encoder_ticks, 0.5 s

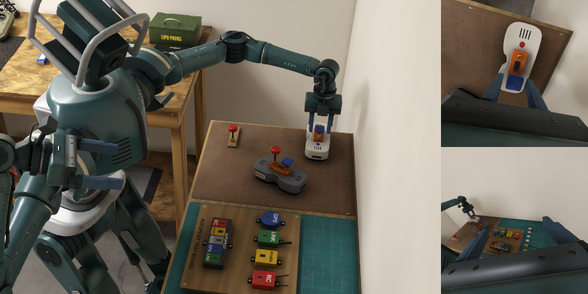R joints 25 69 59 139 -64 90 20, 261 -279 461, 79 54 -29, 58 -81 8, 110. L joints 86 66 -91 67 -90 85 106, 497 514 93, 1 0 -100, 97 25 1, 45. Torso joints 412. Base. Camera 774 -985 1162, -30 73 -61, 92 39 1
2327,2832,2720,3629,1321,3073,2281,110,3029,2794,1016,2814,1025,3018,3258,45,412,0,0,2048

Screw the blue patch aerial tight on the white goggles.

2327,2832,2720,3629,1321,3073,2281,110,3029,2794,1016,2814,1025,3018,3258,24,412,0,0,2048
